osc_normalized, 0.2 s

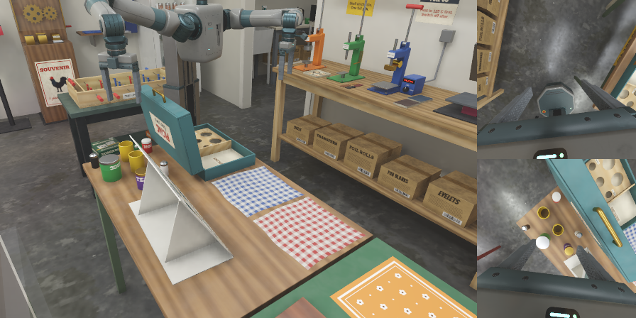R 204 -834 1119, 0 1 -100, 97 24 0, 106. L 595 -90 1092, 0 0 -100, 0 -100 0, 128. Base. Camera 1106 -1729 1526, -37 79 -48, 90 43 2

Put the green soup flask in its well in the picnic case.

[-0.060, -0.131, -0.250, -0.031, -0.002, -0.128, -0.66, 0.000, 0.000, 0.000, 0.000, 0.000, 0.000, -1.00, 0.000, 0.000, 0.000]
